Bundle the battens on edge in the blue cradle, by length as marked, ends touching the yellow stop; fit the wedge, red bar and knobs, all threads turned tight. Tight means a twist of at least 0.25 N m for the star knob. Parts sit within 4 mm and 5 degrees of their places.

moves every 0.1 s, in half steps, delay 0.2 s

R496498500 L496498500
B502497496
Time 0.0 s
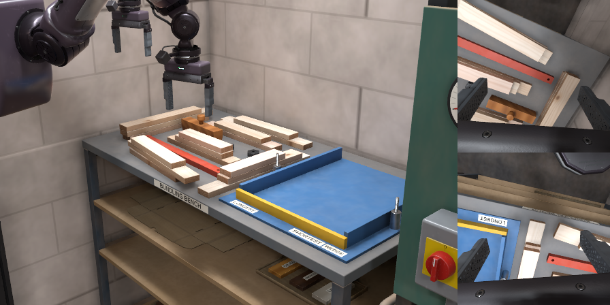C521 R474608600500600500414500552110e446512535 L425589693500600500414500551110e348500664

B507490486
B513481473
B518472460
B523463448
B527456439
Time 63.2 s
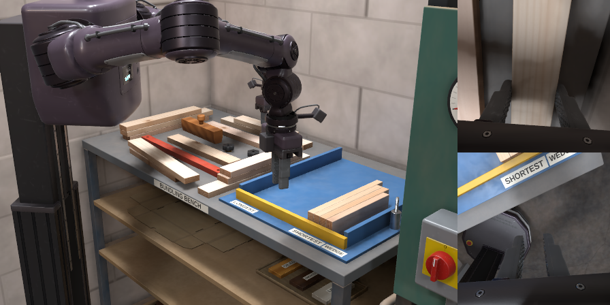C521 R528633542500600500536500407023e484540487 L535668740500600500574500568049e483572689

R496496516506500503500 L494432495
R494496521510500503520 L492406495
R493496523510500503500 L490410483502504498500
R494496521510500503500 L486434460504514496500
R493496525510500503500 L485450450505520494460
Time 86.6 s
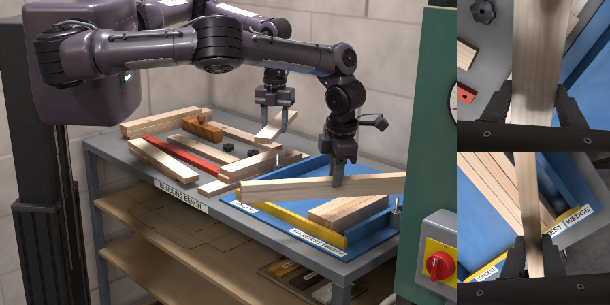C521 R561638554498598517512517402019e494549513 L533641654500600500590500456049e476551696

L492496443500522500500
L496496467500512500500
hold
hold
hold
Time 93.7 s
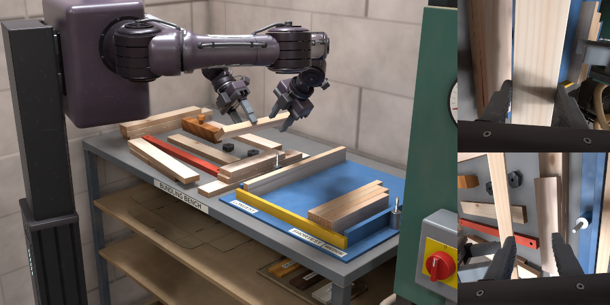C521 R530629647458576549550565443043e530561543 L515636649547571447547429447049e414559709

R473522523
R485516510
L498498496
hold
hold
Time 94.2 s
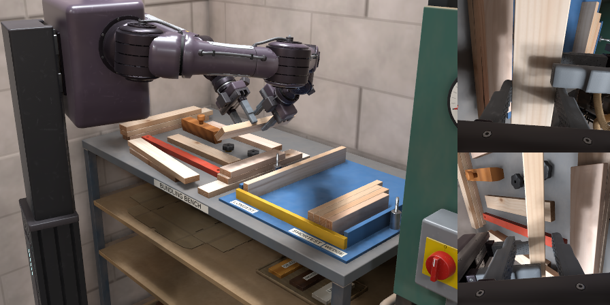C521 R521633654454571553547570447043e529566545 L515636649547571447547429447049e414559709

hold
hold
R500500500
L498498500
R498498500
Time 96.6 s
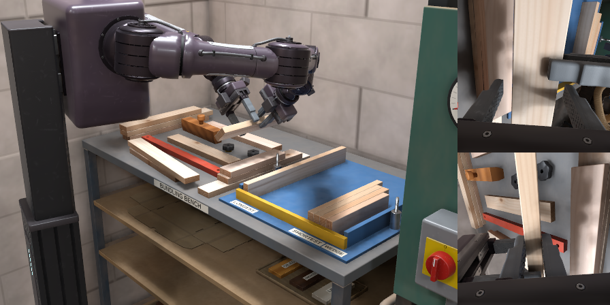C521 R522633654453571553547571447019e529566546 L515636649547571447547429447072e415559709

R503500490498500498500 L474468519502500502500
R513502475493500493500 L458470515513500511500
R527504457487500489500 L451484503524500521500
R547506437482500484500 L456508483533498528500
R559512422476500479500 L459528467539498532487
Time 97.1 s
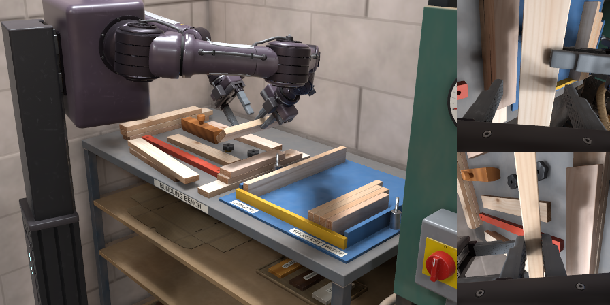C521 R524634651456574550549567444019e530564544 L508631653542577452551436443072e410554709

R566516415472500477500 L462534464540500535500e606464474
R566516413472500477500 L462532466538500534500
R564516413473500475500e498462498 L459528469537500532500
R562516414471500475500 L463522472533500528500
R562516414471500475500 L470516479526500521500
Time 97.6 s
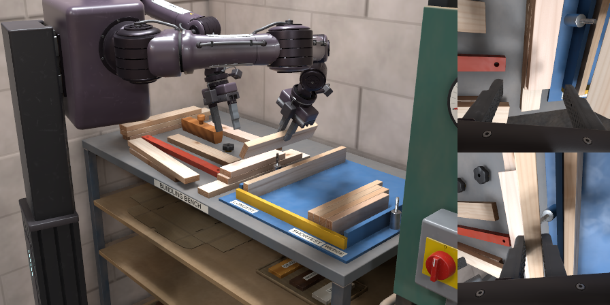C521 R542638630473591530560541431019e530554541 L497638645515597483565477428061e435546701

R564516415473500475500 L479510486517500514500
R564518415472500477500 L489506493509500507500
R564518417472500477500
R559516420472500477500
R550512429476500479500
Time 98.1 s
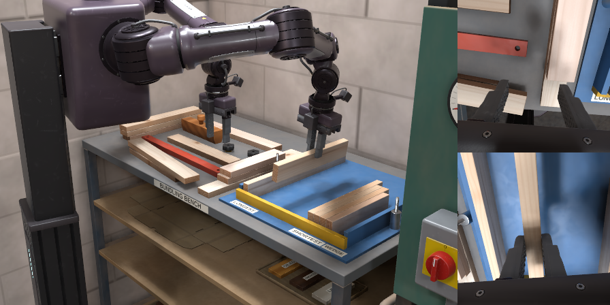C521 R560643606496600504566506425019e530549540 L492642641500600501567500426059e448545693

R538508448482500484500
R524504464487500489500
R510500483
hold
R496498502
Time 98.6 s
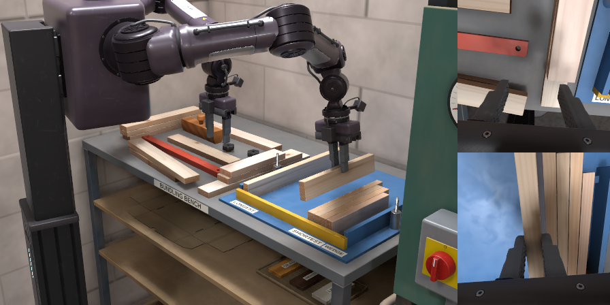C521 R572646591512598487565483426019e530548541 L492642641500600500567500426059e448545694

hold
hold
hold
R496496502
L496498502
hold
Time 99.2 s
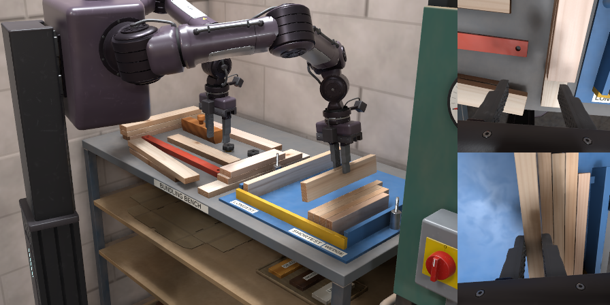C521 R572647591512598487565483426019e530548541 L492642641500600500567500426059e448545694

R496498500
R496498500 L498500500
hold
R496508500498500498500 L510504499
R494524499496500496500 L526512499
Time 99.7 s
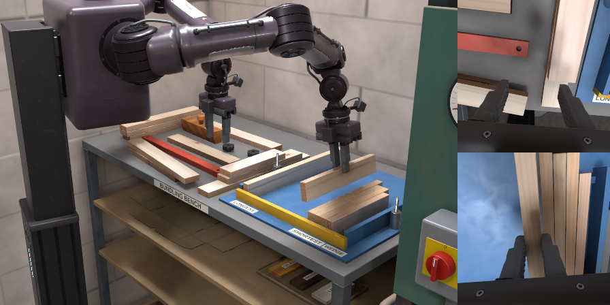C521 R572646591512598487565483426019e530548541 L491642641500600500567500426059e448545694

R494542499494500495500 L544524501
R496554500493500493500 L562532503
R496550500493500493500 L570540502498500500500
R496536498 L568546502
R495520493 L546550501
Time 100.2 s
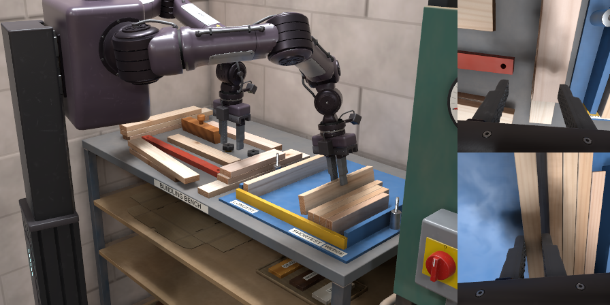C521 R571658592516597482564476427019e530555547 L506649642500600500567500426059e456549688

R492508485 L518552500
R490502481 L502546500e513520487
R490500481500500500510 L496534500e509516489
R490502483498500502504 L496516500
R487502487496500502500 L496506500500500500460
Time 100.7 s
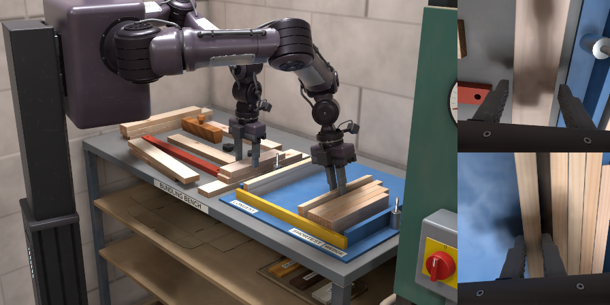C521 R571661590517597483564476427019e530555544 L512662642500600499567500426059e461556683

L496498498500500500460
R495498493 L496496496500500500460
hold
L500500502500500500460
L498500502500500500490
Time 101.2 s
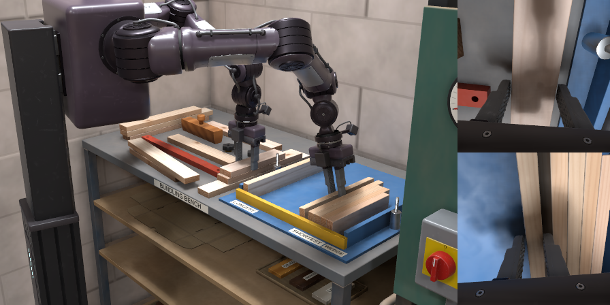C521 R570662588517597482564475427023e530555544 L512663642500600499567500426050e462557682

L498500502500500500490
R498484502 L498484502500500500490
R500466504 L498462502
R495438508 L496432500500498500500
R485416510502500502520 L492410501500494500500
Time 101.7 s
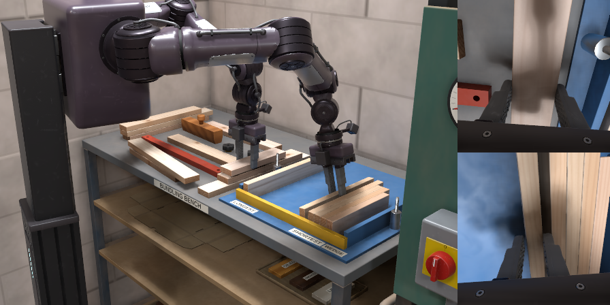C521 R570659588517597481564475427023e530554543 L512659642500600499567500426049e461555683

R459418524506500505500e495454489 L478422514502480500500
R429438540511500509500e494460495 L463452524500462500500
R414454553513500511500e494466503 L458478532500452500500e464492532
R407466558513500513500e495476508 L456494535500450500500e467486524
R407472558513500513500 L456498533500450500500e465488526
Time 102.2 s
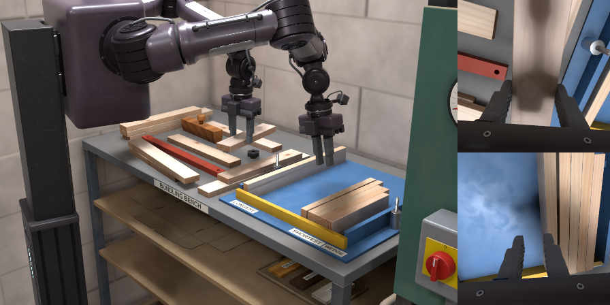C521 R557640597511599489565484426032e529542540 L506643647500600500584500446049e452547691

R411472554515500512500 L458498532500450500500e463498528
R427478542511500509500 L456500529500450500500
R449484528507502507500 L456498529500450500500
R470492515506500505500 L456498531500450502500
R489496505 L456500531502450502500
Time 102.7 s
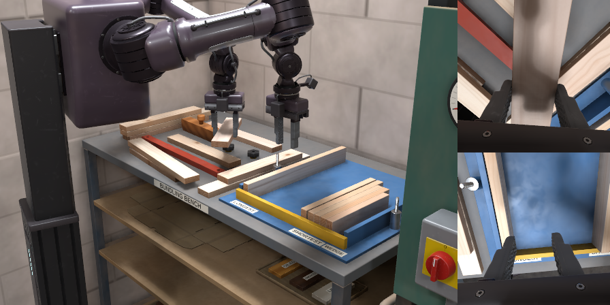C521 R536634610501600499566498425043e528540541 L494643656501600499600499491049e440547699

R498498500 L458500530502450500500
L458498530500450500500
L456498531500450500500e454504517
L456498531500450500500e450502517
L463518528500456500500
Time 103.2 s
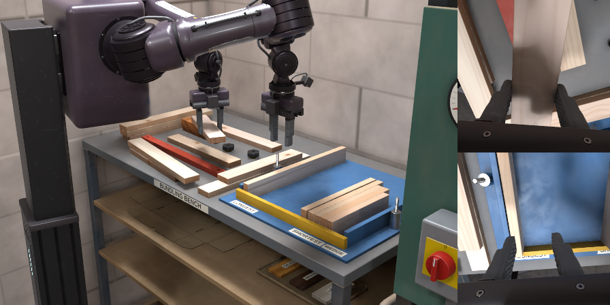C521 R534633611500600500566500425043e529540540 L482644665500600500592500539049e426549705

L468546521502464502500
L481568512502476500500
L494578503
L498572500
L498556498
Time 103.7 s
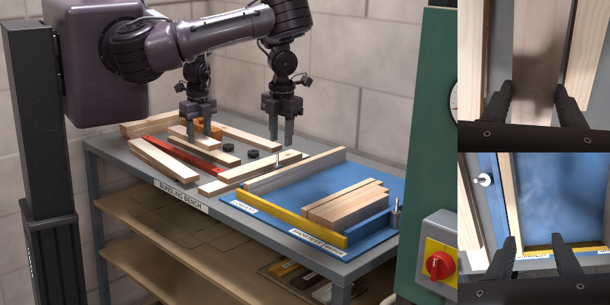C521 R534633611500600500566500425043e528540540 L476658670500600500577500564049e421556707

L498538496500500500500
L498524496500500500510
L498512498
hold
hold
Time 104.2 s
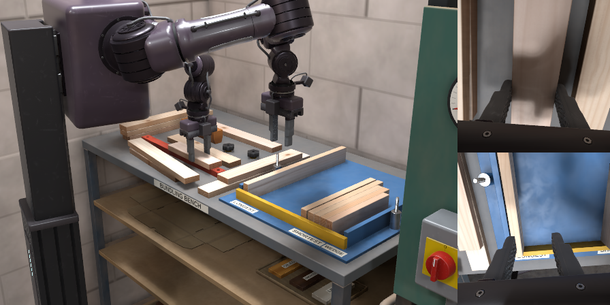C521 R534633611500600500566500425043e528540540 L476668670500600500577500564049e423561707

hold
hold
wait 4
R500500496 L500498498
hold
L500498496
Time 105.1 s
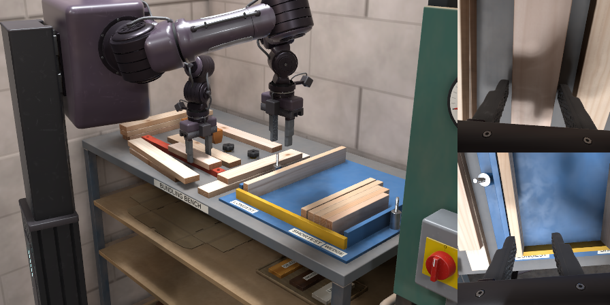C521 R534633611500600500566500425043e528540540 L476668670500600500577500564059e423561707

hold
hold
L498478498
L498454498
L498430500
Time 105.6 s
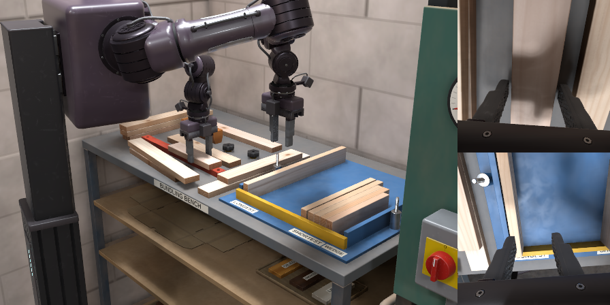C521 R535634610500600500566500425043e529540540 L476668670500600500577500564059e423561707

L498418496500504500500
L504426484500520500500
L511446473500534500500
L514470467500544500500e536480488
L514490467500548502500
